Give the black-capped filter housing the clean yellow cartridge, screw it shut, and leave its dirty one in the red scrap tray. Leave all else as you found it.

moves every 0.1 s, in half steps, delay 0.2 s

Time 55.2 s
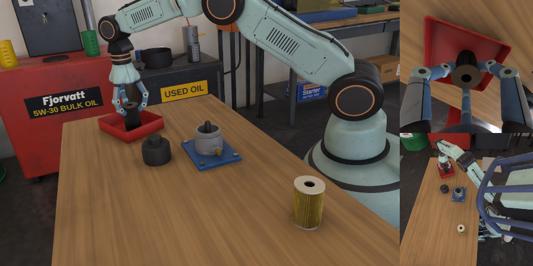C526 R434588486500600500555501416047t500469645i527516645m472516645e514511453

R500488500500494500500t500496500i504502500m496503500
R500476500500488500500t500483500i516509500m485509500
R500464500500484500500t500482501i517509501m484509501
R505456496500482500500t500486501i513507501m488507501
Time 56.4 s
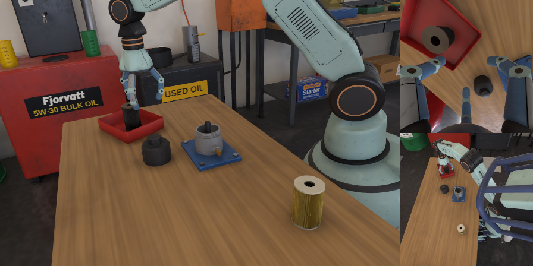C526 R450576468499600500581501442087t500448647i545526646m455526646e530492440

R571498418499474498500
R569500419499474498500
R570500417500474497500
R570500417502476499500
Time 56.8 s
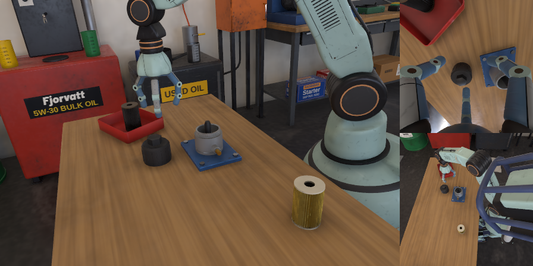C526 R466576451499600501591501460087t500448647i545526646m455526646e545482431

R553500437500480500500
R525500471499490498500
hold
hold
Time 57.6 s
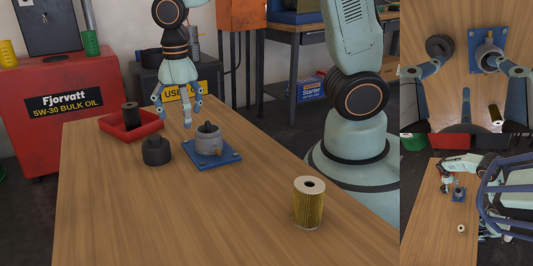C526 R481576434500600501597500478087t500448647i545526646m455526646e560476426

R549498440500494500500
R558498428500488500500
R565500420499482498500
R568500415499476498500
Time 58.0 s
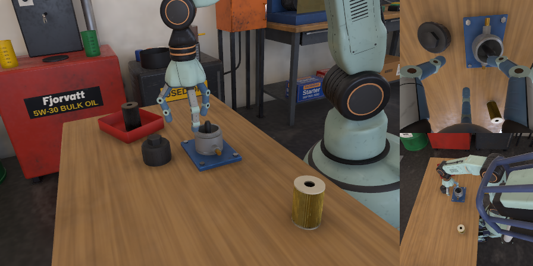C526 R488576426500600502598501479087t500448647i545526646m455526646e566475425

R571498415497470500500
R573498411497466500500
R574500413498464497500
R573502414498462497500
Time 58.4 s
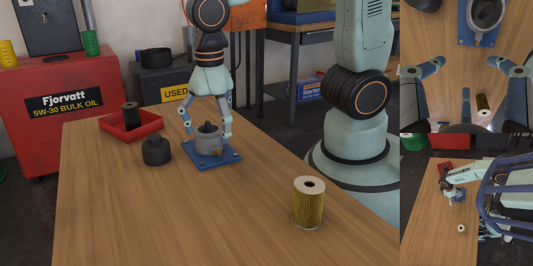C526 R505576407499600501600501499087t500448647i545526646m455526646e580473428

R573504414498460497500
R576506414499462498500
R576510419497466500500
R576510422496468498500
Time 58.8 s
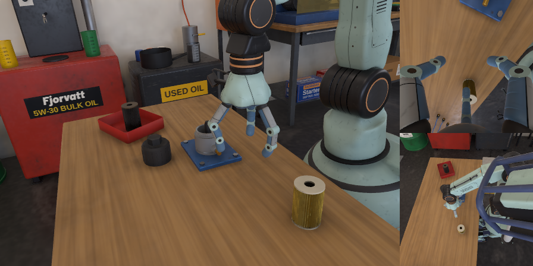C526 R519576390499600501597500524087t500448647i545526646m455526646e583472433

R571510431498472497500
R557510443498478497500
R543508457498486497500
R528504471498490497500
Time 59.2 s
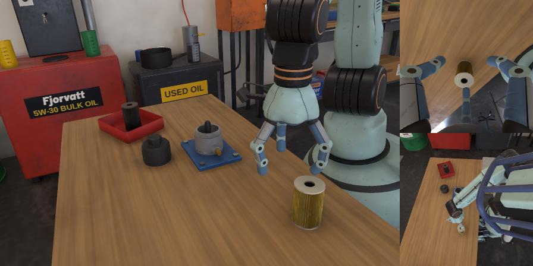C526 R537578373499600501588501548087t500448647i545526646m455526646e578473436

R513502485
hold
R502500499
hold
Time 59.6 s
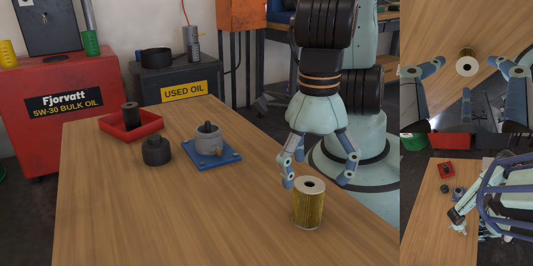C526 R542579368500600500584500554087t500448647i545526646m455526646e577473435

R500502500t500506500i495497500m505497500
R500514503t500512500i489494500m511494500
R502528503t500512500
R501534502t500512500i490494500m511494500
R501536502t500512500i490494500m510494500
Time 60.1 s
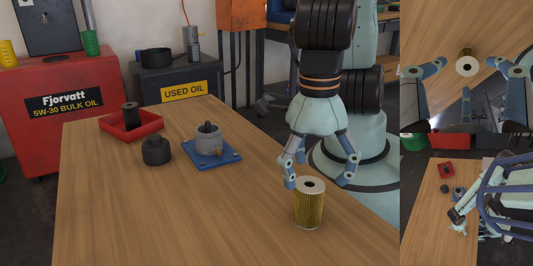C526 R542580368500600500585500553078t500453647i541524646m459523646e576473434

R501530502t500505500i496498500m504498500
R501522502t500508498i489494497m511494497
R500512500t500518493i477487490m523487490
Rt500529487i466480481m534480481
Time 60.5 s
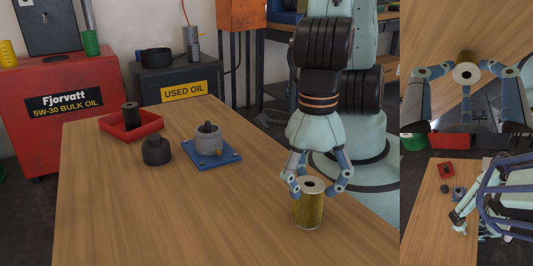C526 R542588368500600500585500553051t500467647i530517647m470517647e574473430

Rt500529486i465480479m535480479
Rt500528487i466480480m534480480
hold
hold
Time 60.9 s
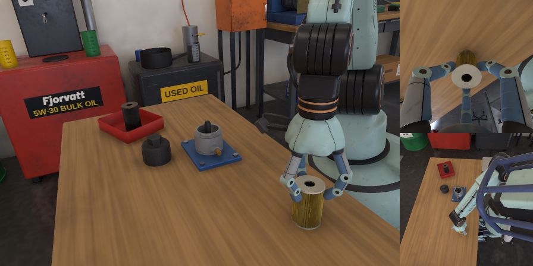C526 R542589368500600500585500553046t500470645i527516645m473516645e574473430

R500480500500510500500
R497458502500520500500
R489444519500528500500
R478442540500532500500
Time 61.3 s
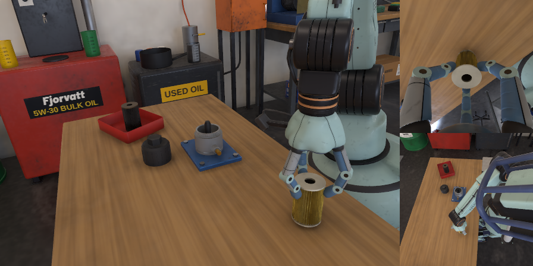C526 R542586368500600500587500549045t500470645i527516645m473515645e574473431

R460450563500534500500
R449462582501534502500
R445470590503532500500
R443474594503534500500
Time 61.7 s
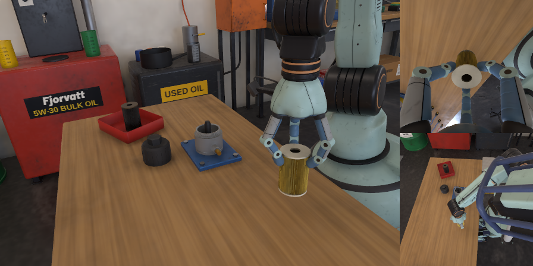C526 R534574381500600499597500524045t500470645i526516645m473515645e585473440

R442476595503534500500
R442476595503534500500
R442476595503534500500
R443476594503532500500
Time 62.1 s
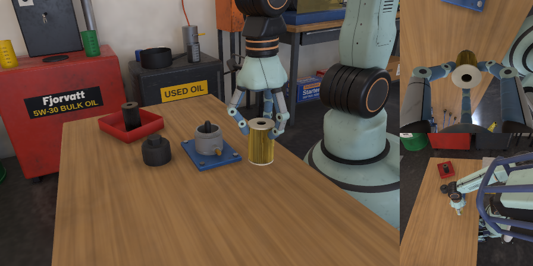C526 R522568401500600499600500499045t500470645i526516645m473515645e594473436

R440476593504532502500
R440476596504534502500
R442478592503534500500
R446482587503534500500
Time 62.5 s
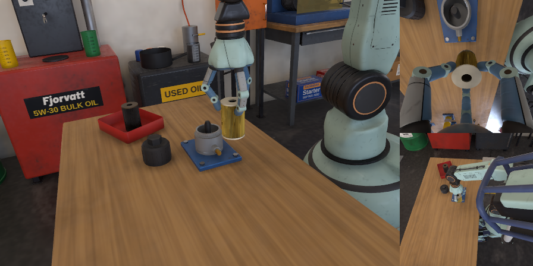C526 R511563418500600499597500478045t500470645i526516645m473515645e593472429

R454492575503532500500
R463504561503530500500
R478514537503524500500i467479480
R489518519501516502500
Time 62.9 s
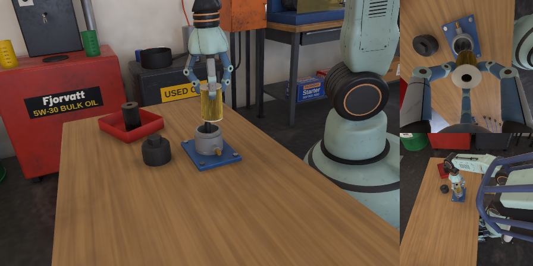C526 R500560435500600499589499454045t500470645i526516645m473515645e583473424

R496514508501508502500
hold
hold
hold
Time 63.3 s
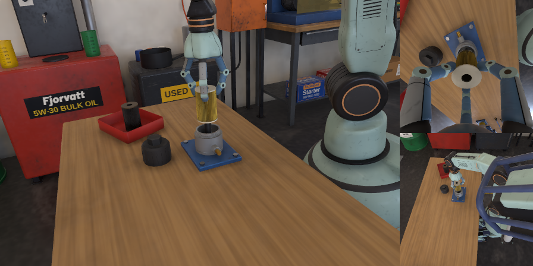C526 R497563439500600500584500445045t500470645i527516645m473515645e578473424

R499502498
R499506498
R500510500
R500514500
R500518500
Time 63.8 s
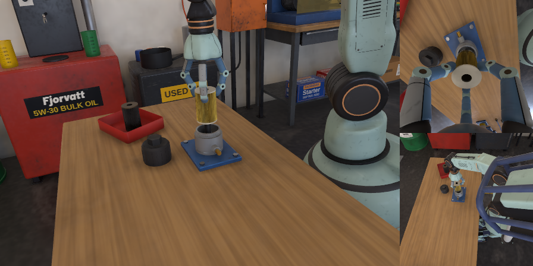C526 R497565439500600500584501445045t500470645i527516645m473515645e578473424

R500524500
R500532500
R500540500
R500546500
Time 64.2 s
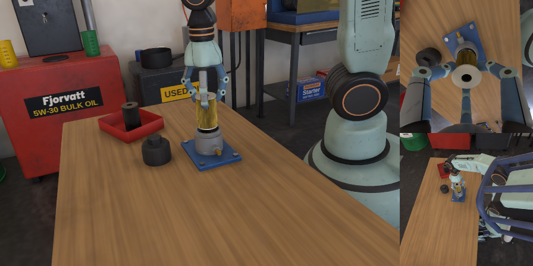C526 R497569439500600500584500445045t500470645i527516645m473515645e576473424

R500548500
R500542500i468478480m535481479
R500536500
R502524499
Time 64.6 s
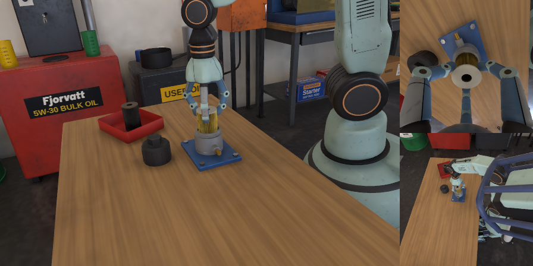C526 R497579439500600500584500445045t500470645i527516645m473515645e572474425

R502516499
R500508500
hold
hold
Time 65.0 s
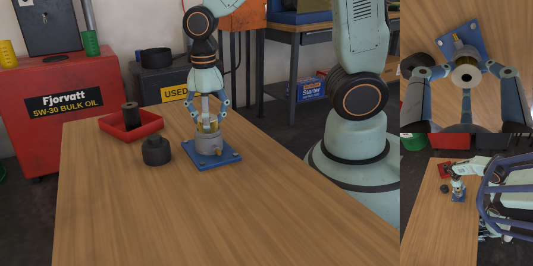C526 R497584439500600500584501445045t500470645i527515645m474516645e569474425

Rt500515495i482489493m518489493
Rt500499500i499500500m501500500
R500500500500498500500t500498500i502501500m498501500
R500498500t500496500i503502500m497502500
R500488500t500490500i508505500m491505500
R500476500t500476500i521513500m479512500
R500464500500502500500t500475501i522513501m477513501
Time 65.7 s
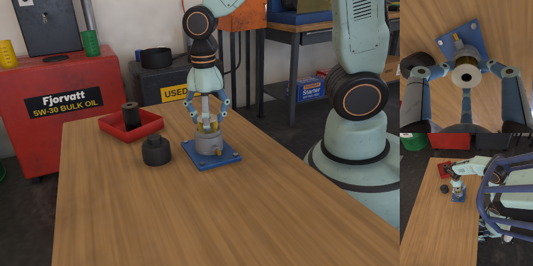C526 R497583439500600500584500446051t500466646i530516646m471517646e569474425

R494456499m483509500
R470462497i507504500m492504500
R442472494
R420490491499502498500
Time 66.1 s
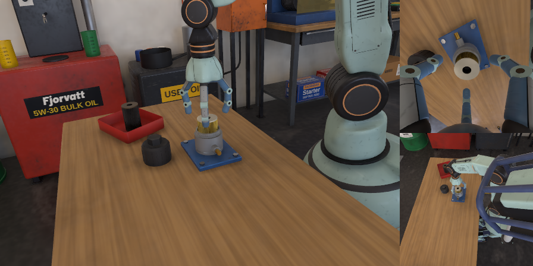C526 R496575439499600500584501445103t500440647i552530647m449530647e572474425

R407506490
R403516489500502500500
R407520488
R423528491500502503500
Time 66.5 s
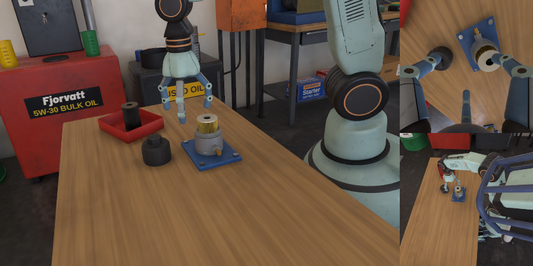C526 R481573437501600500583499445105t500439647i552530647m447530647e560476426

R440534493500502503500
R465534497
R483530498501502502500
R494516499
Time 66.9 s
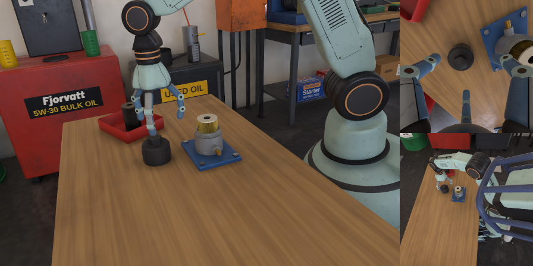C526 R464579434501600500582500443105t500439647i552530647m447530647e543483427

hold
R502500499498500501500
hold
hold
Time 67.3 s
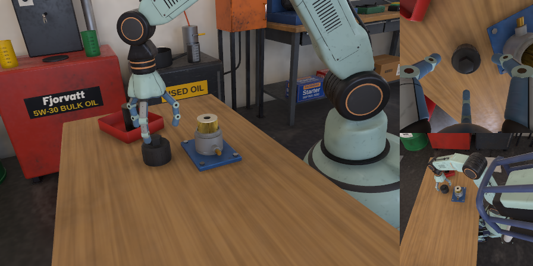C526 R461583434500600501582500443105t500439647i552530647m447530647e540485427

R500524500t500508500i495497500m505497500
R499550498t500514500i490494500m511494500
R497562500i490494500
R500560500i490494500m511494500
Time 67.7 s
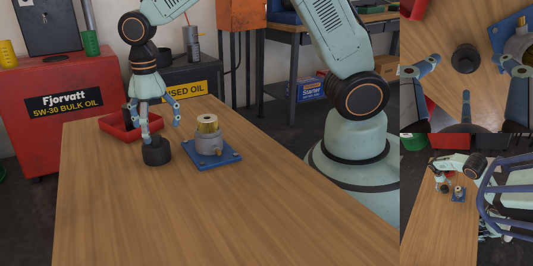C526 R462585434500600500582500443103t500440647i552530647m448530647e540485427

R502548499i490494500m510494500
R500534500t500502500i496498500m504497500
R500516500t500504500i495498500m504497500
Rt500501500i500501500
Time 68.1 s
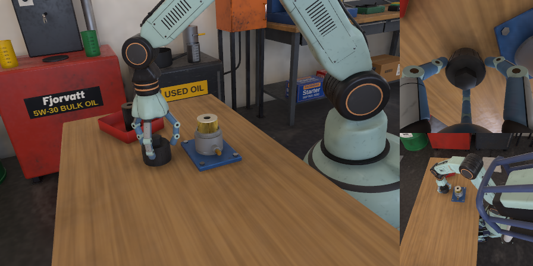C526 R461597434500600500582500443076t500453647i540522647m461523647e535488427

Rt500511498i485491497m515492497
Rt500523494i471483489m529484489
Rt500533489i461477481m538479481
Rt500531490i463478482m536480482
R500496500t500527492i466480485m533481485
R500482500t500525493i468481487m531482487
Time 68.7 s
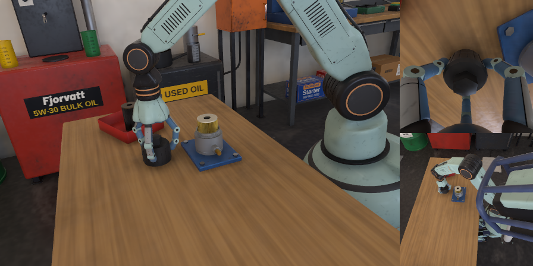C526 R461599433500600500582500443068t500456646i536521646m466520646e534489427

R498462501t500524494i470481488m529483488
R500440500500502500500t500523494i471482488
R500424500t500522494i472482489m528484489
R504410499m527484489
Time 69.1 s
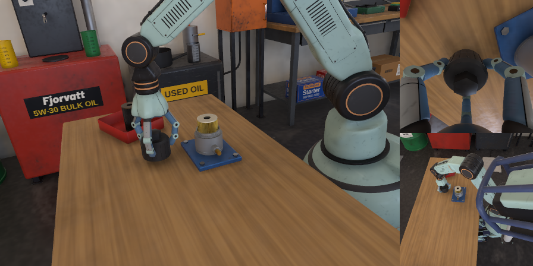C526 R461594434500600500582500443068t500456646i536521646m465520646e535488427

R511404501
R528410504499502498500
R548418506
R570442509502502499500t500523494i471482488m528484489
